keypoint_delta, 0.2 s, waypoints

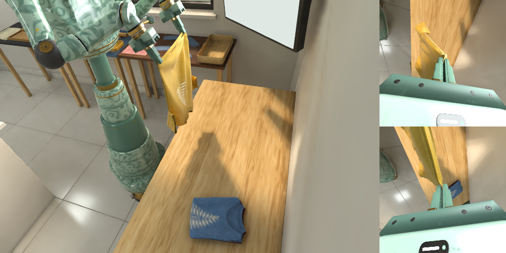R -170 504 884, 45 89 -12, 83 -46 -31, 4. L -79 507 1145, 42 89 -19, 84 -46 -28, 3. Base. Camera 1015, -6 71 70, 100 9 0

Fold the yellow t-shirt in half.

R499506500505499499497503502 L499507500497503502505499499 B500500500
